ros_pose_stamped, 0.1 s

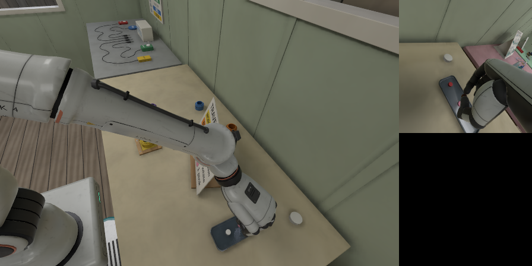R 600 -185 58, 0 0 -100, 50 -87 0, 0, tips 24 51 155, 26 81 157, 9 62 94, -14 59 84, -31 58 76. Base. Camera 368 -295 625, 32 61 -72, 90 -44 4
pose: {position: {x: 0.6001, y: -0.1854, z: 0.0582}, orientation: {x: 0.966, y: 0.258, z: -0.002, w: 0.001}}
gripper: {position: 0.0000}
thumb: {thumb_x: 0.0243, thumb_y: 0.0506, thumb_z: 0.1546}
index: {index_x: 0.0257, index_y: 0.0809, index_z: 0.1569}
middle: {middle_x: 0.0093, middle_y: 0.0624, middle_z: 0.0936}
ring: {ring_x: -0.0139, ring_y: 0.0593, ring_z: 0.0835}
little: {little_x: -0.0307, little_y: 0.0579, little_z: 0.0756}
base: {forward: 0.0000, left: 0.0000, turn_left: 0.000}

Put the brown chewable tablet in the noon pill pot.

pose: {position: {x: 0.6523, y: -0.1726, z: 0.0643}, orientation: {x: 0.967, y: 0.254, z: 0.002, w: 0.000}}
thumb: {thumb_x: 0.0252, thumb_y: 0.0556, thumb_z: 0.1526}
index: {index_x: 0.0267, index_y: 0.0759, index_z: 0.1549}
middle: {middle_x: 0.0093, middle_y: 0.0634, middle_z: 0.0906}
ring: {ring_x: -0.0149, ring_y: 0.0603, ring_z: 0.0805}
little: {little_x: -0.0307, little_y: 0.0589, little_z: 0.0736}
base: {forward: -0.0001, left: 0.0000, turn_left: 0.000}
